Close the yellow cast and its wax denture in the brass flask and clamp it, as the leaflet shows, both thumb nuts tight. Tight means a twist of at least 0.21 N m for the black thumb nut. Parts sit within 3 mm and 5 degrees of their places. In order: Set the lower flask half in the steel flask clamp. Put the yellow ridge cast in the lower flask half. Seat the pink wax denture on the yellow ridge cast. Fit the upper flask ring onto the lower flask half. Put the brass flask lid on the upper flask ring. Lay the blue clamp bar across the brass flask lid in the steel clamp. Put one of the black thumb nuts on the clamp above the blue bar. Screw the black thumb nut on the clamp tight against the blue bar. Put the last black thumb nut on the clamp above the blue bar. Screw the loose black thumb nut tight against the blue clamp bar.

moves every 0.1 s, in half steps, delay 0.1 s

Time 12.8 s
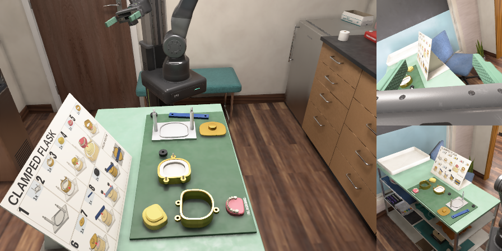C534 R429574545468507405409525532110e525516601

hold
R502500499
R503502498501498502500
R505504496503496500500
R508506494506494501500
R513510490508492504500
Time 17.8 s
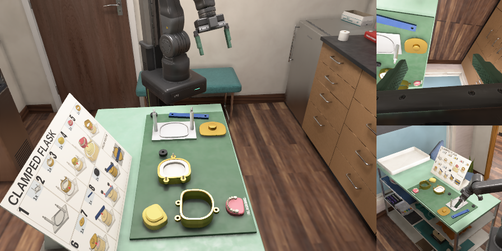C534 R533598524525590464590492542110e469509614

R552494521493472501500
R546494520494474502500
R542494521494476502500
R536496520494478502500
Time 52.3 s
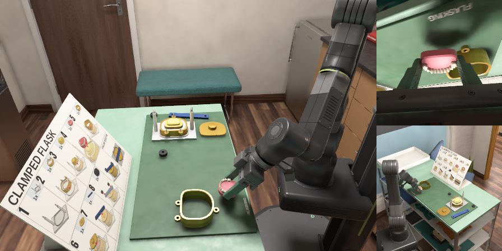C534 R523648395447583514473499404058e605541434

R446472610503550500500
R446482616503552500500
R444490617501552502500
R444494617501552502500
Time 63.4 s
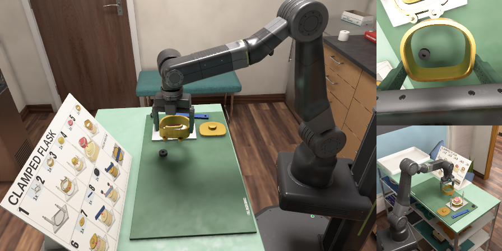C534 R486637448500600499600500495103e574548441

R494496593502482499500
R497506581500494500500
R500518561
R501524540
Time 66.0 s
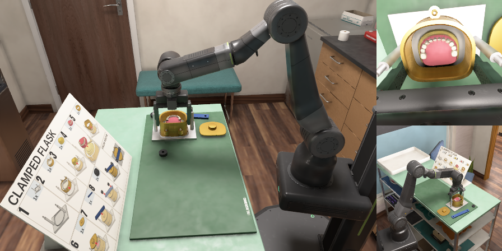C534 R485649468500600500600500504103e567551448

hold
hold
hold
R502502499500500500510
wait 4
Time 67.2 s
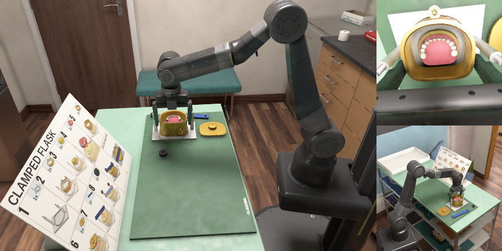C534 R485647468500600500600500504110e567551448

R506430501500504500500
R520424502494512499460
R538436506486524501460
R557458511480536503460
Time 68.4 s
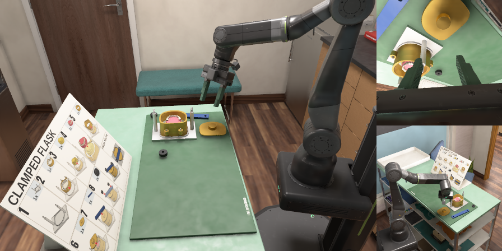C534 R522634476464588470565501424056e612540447

R547546514488534514500
R527534509495520509500
R512516503500508503500
R503504500500502500500
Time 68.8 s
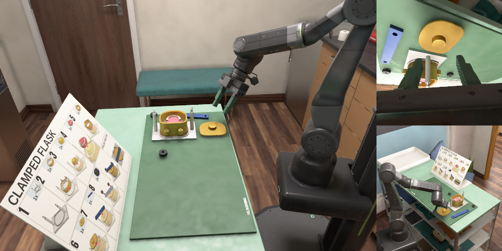C534 R529641479452583473550500414056e617540445

R500500500
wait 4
R499500498
hold
hold
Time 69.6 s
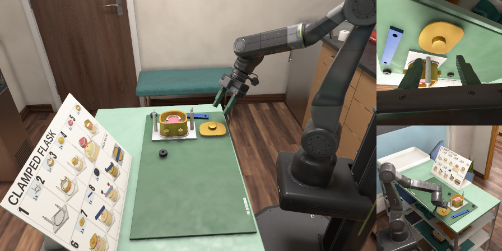C534 R528641479452583472550500414056e617540445

hold
R494514495
R487528493
R479542489
R475550487
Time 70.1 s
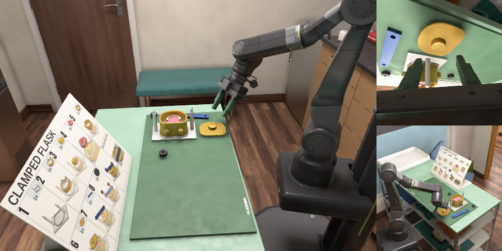C534 R526646477452584472550500414056e612540447

R477550487
R481544489
R488530491
R492516493
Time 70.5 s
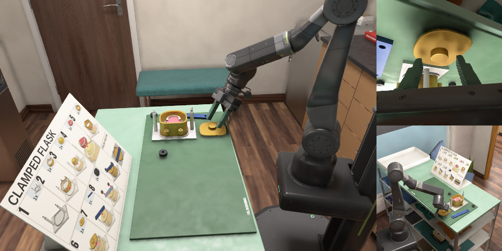C534 R521656475453584472550500414056e603541451

R498506497
hold
hold
R500498500500498500460
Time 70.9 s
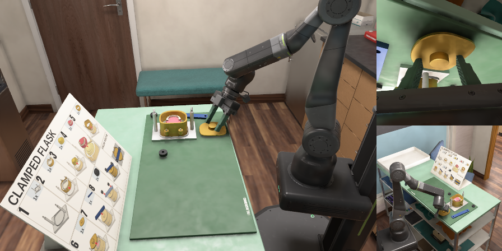C534 R521657474452583472551500414056e602541452

R500498500500498500460
R500500500500500500460
hold
hold
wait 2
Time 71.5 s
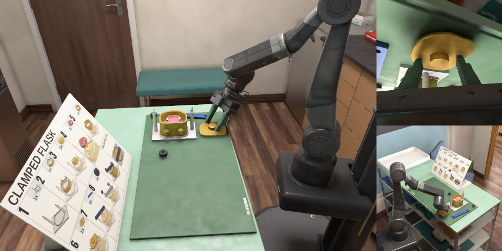C534 R521657474453584472551500414046e602541452

R500500500500500500465
hold
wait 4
R500480500
R500458500
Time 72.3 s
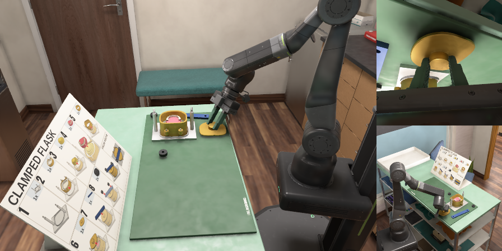C534 R521657474453584472551500414031e603541451

R502424499
R502396499
R497384500
R486388498
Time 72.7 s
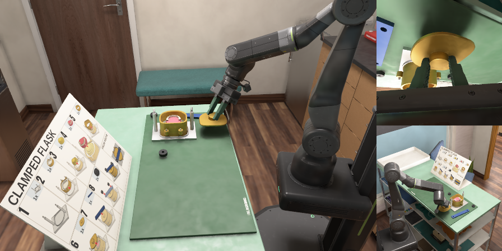C534 R521639474453584472551500414031e616540445

R458414498
R429442497498498501500
R401472496
R385490496500498503500
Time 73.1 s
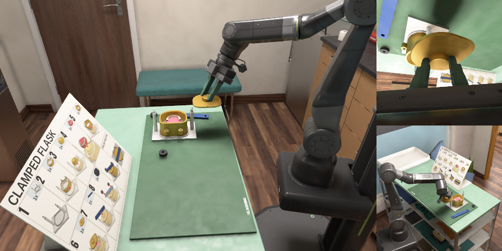C534 R506623474454584472552500414031e610540448

R389506495501498502500
R404518497501498502500
R432538497
R463554498
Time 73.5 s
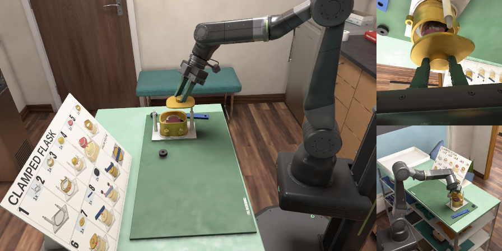C534 R486627473454584472553500415031e591543453

R487548500
R500532500
R504514499
hold
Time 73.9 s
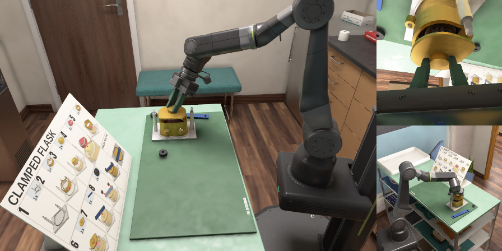C534 R483637473454584471553500415031e586544454

R503496500
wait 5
R504494499
hold
hold
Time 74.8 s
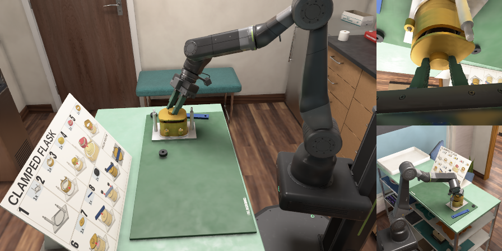C534 R483638473453584472553501415031e586544454

R503494500
hold
R503494500498498501500
R503498500
R504502502498500501500
R504504499
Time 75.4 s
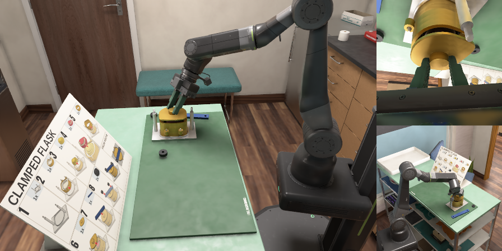C534 R483638473453583470554500416031e585545454

R504506499
R503508500
R503506500
hold
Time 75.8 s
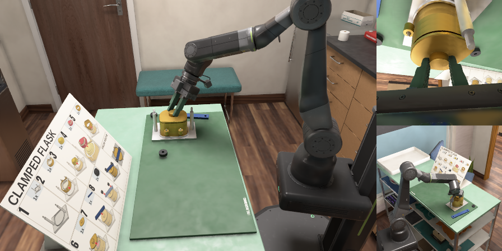C534 R483640473453583470553500415031e584545455

hold
hold
hold
hold
R502502499500500500515
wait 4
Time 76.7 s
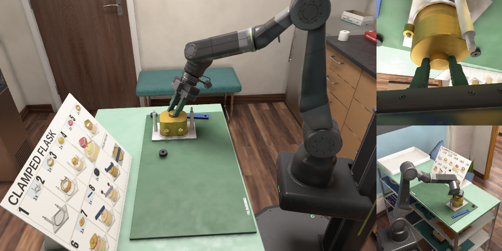C534 R484641473453583470553500415045e584545455

hold
R504492502
R506480505500504500500
R518464516500512500504
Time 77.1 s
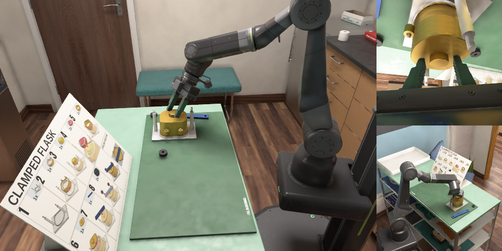C534 R484638474453583472551500414046e586545454

R534452534500526500500
R553456555500542503500
R565472571500554503500
R569502576501558502500
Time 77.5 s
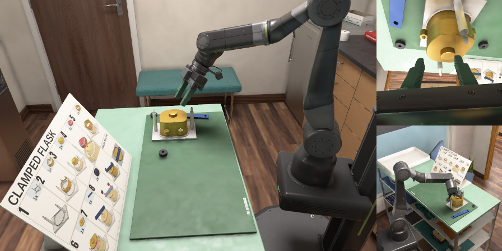C534 R496631487445582489520500402050e599541451

R565540571500556500500
R553560558500546500500
R539562543500532500500
R524546524501520502500
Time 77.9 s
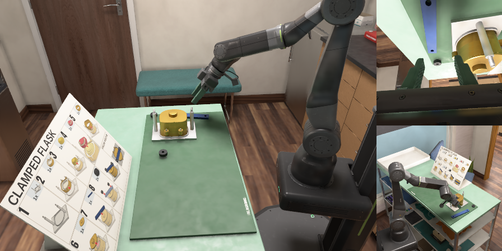C534 R506641498443582504492499400050e603541451

R510522510
R503504500502502499500
hold
hold
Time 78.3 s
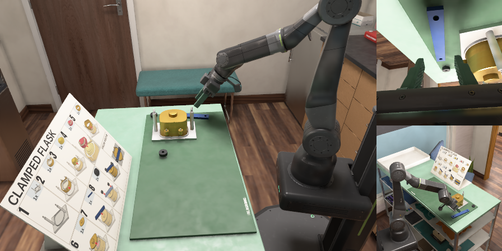C534 R507644499443582507488500401050e602541451

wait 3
R500500500
hold
R500500500
hold
hold
R493512501
R486528501
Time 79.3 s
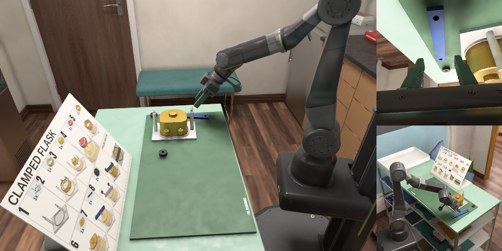C534 R507644499443582507488500401050e601541452

R477542503
R471550502
R471548502
R478542502
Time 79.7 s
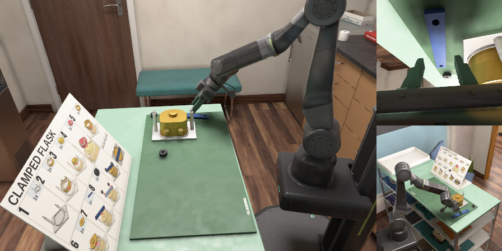C534 R501654500444582507488500401050e590544456

R486528501
R493516501
R497506500
hold
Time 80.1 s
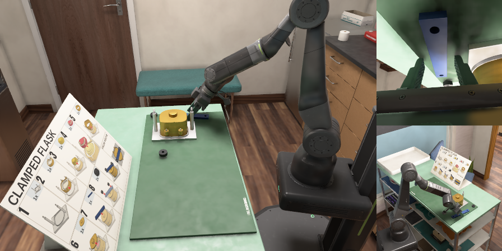C534 R498660500444582507488500401050e585545458

hold
R502498499500500500460
R502500499500500500460
R502500499500500500460
hold
R500498500500500500464
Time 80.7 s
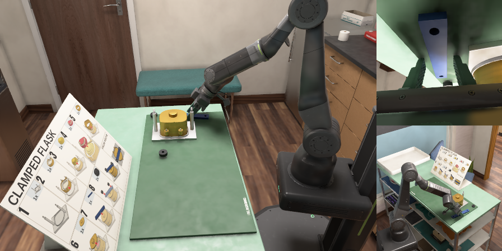C534 R498660500444582507488500401026e585545458

hold
hold
R502498499
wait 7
R502496499
hold
hold
R500480497
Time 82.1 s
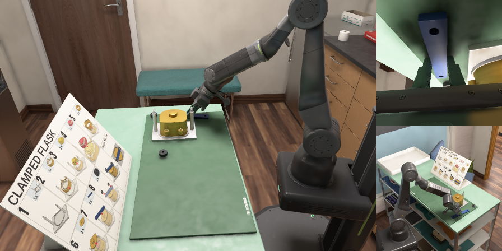C534 R498660500444582507488500401026e585545458

R498460491
R494434482500496500500
R489414473498494501500
R480406462500494503500
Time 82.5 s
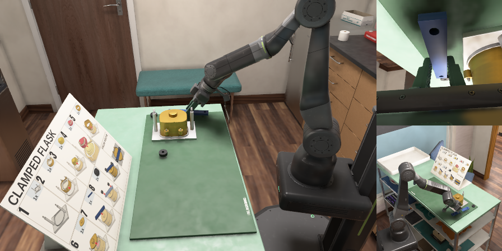C534 R496647497444583505490500400026e593543454

R472412448501492502500
R463432433500488500500
R457454419498484501500
R458472424498484501500
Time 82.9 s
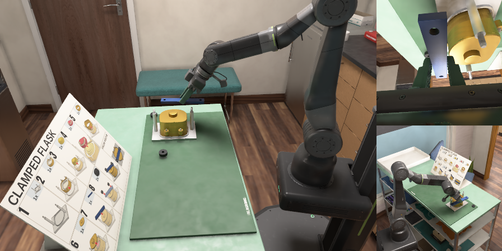C534 R489632482443582501499500400026e598542449

R466482437498488501500
R479496460498492501500
R491504482
hold
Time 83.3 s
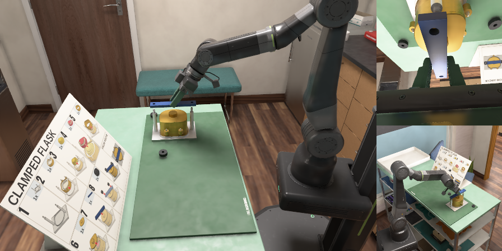C534 R483631473443582497505499400026e596542448

R502500499
hold
hold
hold
R506500501503500500500
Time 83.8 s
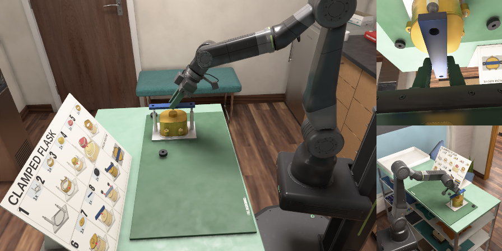C534 R483631473443582496505499400026e596542448

R506504501
R504510499
R503514500
R503516500
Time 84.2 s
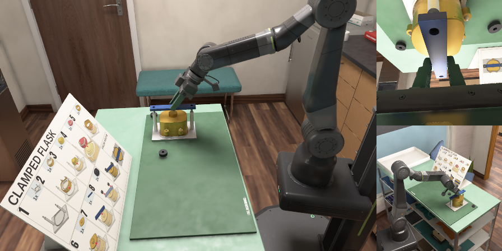C534 R484634473443582497505500400026e595542448

R503516500
R502514499
R502510499
hold
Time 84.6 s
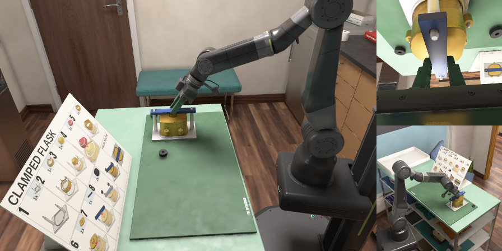C534 R484637473443582497505500400026e593542449

R501500502
hold
hold
hold
R500502500500500500515
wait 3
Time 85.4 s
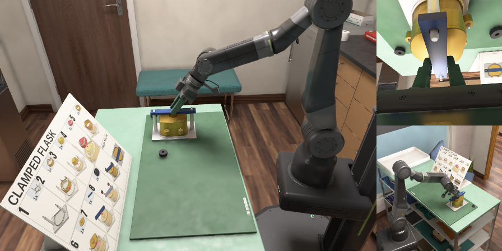C534 R484638473443582497505500400041e593542449

hold
hold
R503492500
R502480503500498497500
R496468511501490492512
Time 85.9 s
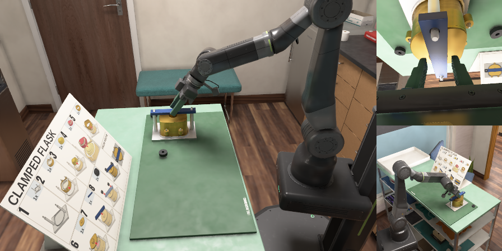C534 R484636473444583497506500400041e594542449

R484458522502478483500
R470456536503466475500
R458464550507456467500
R453482560512450463500
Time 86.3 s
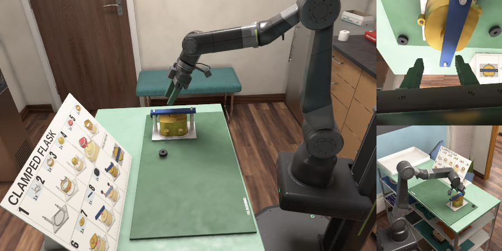C534 R476627483465593488534501406053e582545453

R452502562516448465500
R454526561518448468500
R455550560521452468500
R462562552520460474500
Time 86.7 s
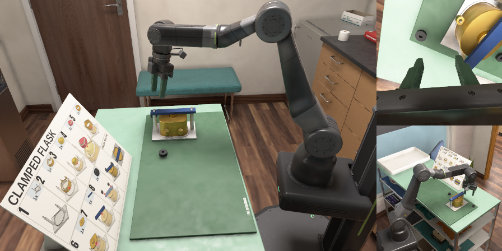C534 R466634496493600494567500425053e556559461

R471558541516468482500
R484540525511480491500
R495518509506492498500
hold
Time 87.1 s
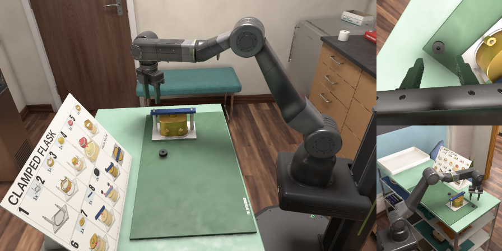C534 R462641501500600500576500435053e546567463

R502498499
hold
hold
R502514499
R502532499
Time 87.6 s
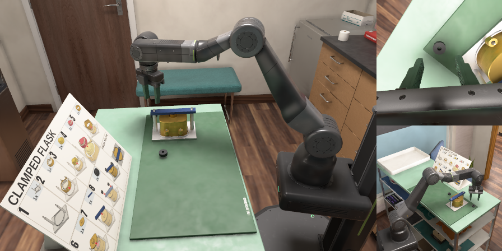C534 R462643501500600500575500434053e546567463

R500550500
R500560500
R502558499
R502548499500500500500
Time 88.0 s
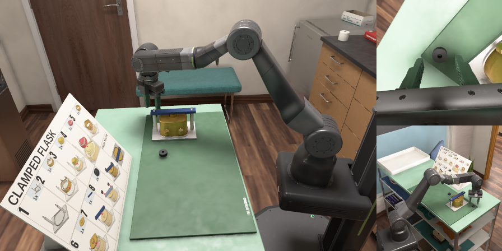C534 R462655501500600500575500434053e543569464

R502534499
R502520499
hold
R503500500
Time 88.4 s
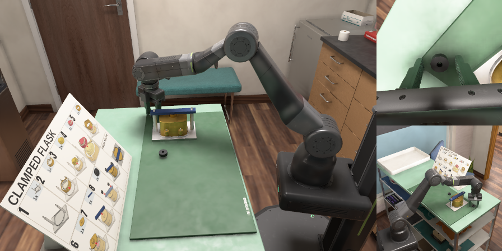C534 R462660501500600500575500434053e542570464

R503498500500500500460
R502498499500500500460
R502498499500500500460
R502498499500500500460
R500498500500500500472
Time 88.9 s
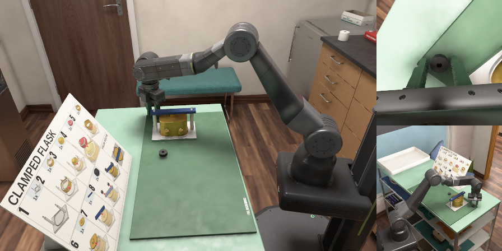C534 R462660501500600500575500434028e542571464

hold
hold
hold
R503480498500496500500
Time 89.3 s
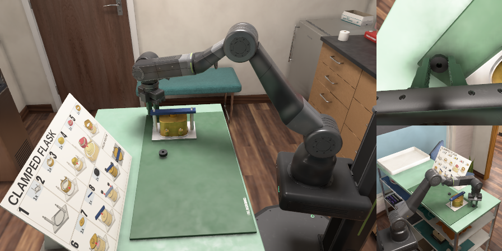C534 R462660501501600500576500435028e541571464

R504458492500488500500
R506428485500474500500
R506408478500460500500
R507406469500446500500
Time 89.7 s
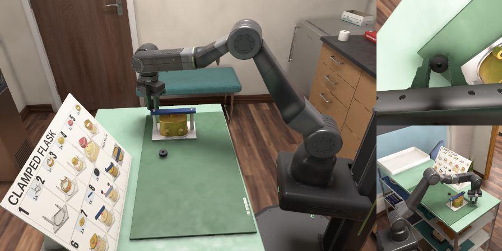C534 R463646498500600500586500450028e546566462

R506418462500432500500
R507440457500418500500
R510464451500408500500
R511478449500402500500
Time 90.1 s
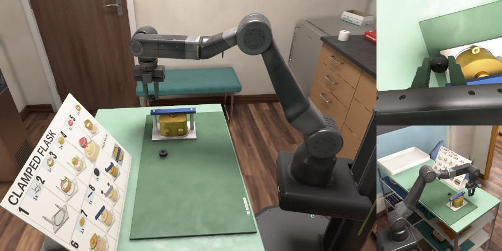C534 R464632487500600500598500517028e551562457

R511484449500400500500
R512484447500400500500
R511486449500402500500
R508492455498416501500
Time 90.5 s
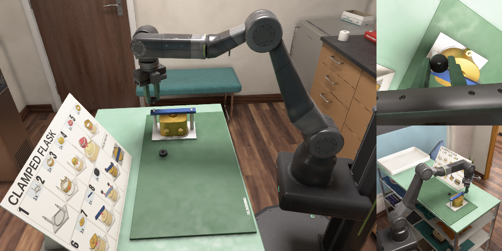C534 R466629476500600501561500580028e555558452

R509504465497434500500
R505510481500458500500
R503512490500480500500
R502508496
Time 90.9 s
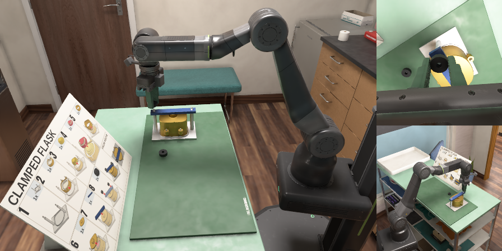C534 R467632472500600500537500593028e556558450

hold
hold
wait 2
R503500500
R503502500
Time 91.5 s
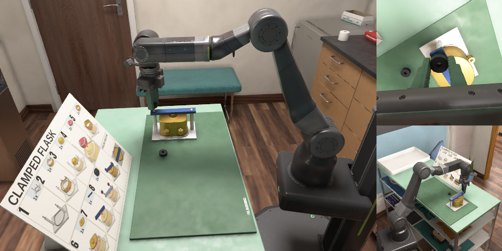C534 R467632472500600500537500593028e556558450

R501504502501498502500
R500508500
R502508499500500500500
R502506499
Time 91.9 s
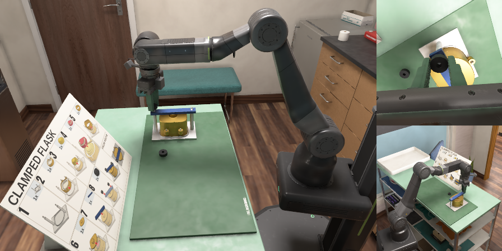C534 R467634472500600500537500593028e556558450

hold
hold
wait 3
R501500502500550500500
R501500502500600500500
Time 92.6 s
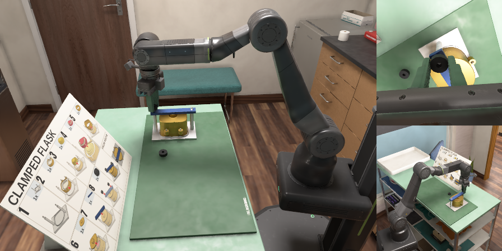C534 R467634472500600500550500586028e555558450

R503500500500616500500
R503500500500618500500
R503500500500618500500
R503500500500616500500
